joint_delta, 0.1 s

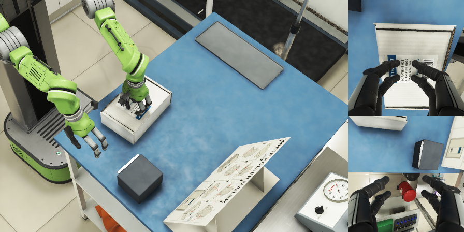R joints 9 -19 78 49 39 -109 24, 574 -259 184, 33 2 -94, 94 5 33, 70, tips 19 -43 147, 18 43 147, -18 43 147, -18 -43 147. L joints -23 10 47 41 40 -119 66, 543 3 92, 1 0 -100, -100 -5 -1, 24, tips 19 19 146, 18 -20 146, -18 -20 146, -18 20 146. Torso joints 826. Base. Camera 1182 -739 1581, -29 45 -84, 78 62 7

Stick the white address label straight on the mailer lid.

R498500499501496503501501t500500500i500500500m500500500r500500500 L491456526519510488515498i500501500m500501501r500499500 B500500500
